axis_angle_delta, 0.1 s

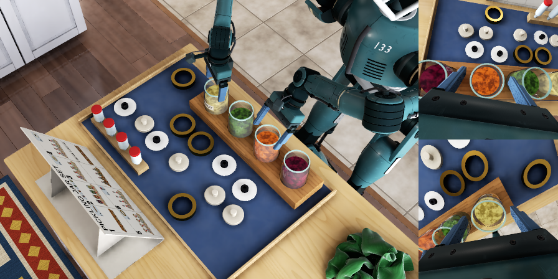R 470 -241 149, 9 -2 -100, -21 -98 0, 94. L 440 -3 152, 57 -1 -82, -2 -100 0, 94. Base. Camera 1039 682 1497, -28 -47 -84, -84 54 -2

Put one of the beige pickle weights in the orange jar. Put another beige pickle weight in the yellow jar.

right position: 2.7 -1.0 2.2; rotation: -0.23 -0.97 0.08 2.7; gripper: 5.4
left position: 3.3 0.5 2.0; rotation: 0.12 0.56 -0.82 2.2; gripper: 5.4
base: 0.0 0.0 0.0
